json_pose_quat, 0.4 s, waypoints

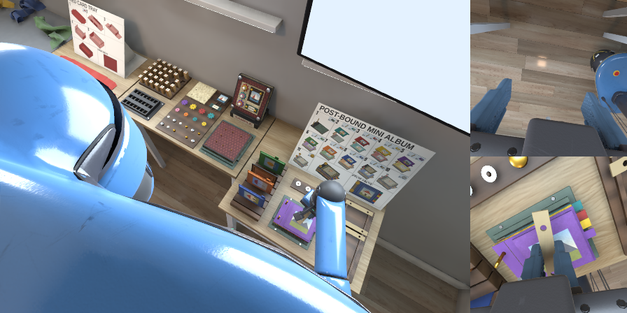R 416 -80 89, 0 0 -100, -29 -96 0, 17. L 258 698 200, 0 0 -100, 0 -100 0, 94. Base. Camera 85 35 938, 40 25 -88, 54 -84 0
{"right": {"position": [0.416, -0.080, 0.089], "rotation": [0.000, 0.990, -0.144, 0.003], "gripper": 0.017}, "left": {"position": [0.258, 0.698, 0.200], "rotation": [0.000, 1.000, 0.000, 0.000], "gripper": 0.094}, "base": [0.000, 0.000, 0.000]}

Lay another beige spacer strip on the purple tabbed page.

{"right": {"position": [0.388, -0.034, 0.092], "rotation": [0.000, 1.000, 0.002, 0.002], "gripper": 0.000}}
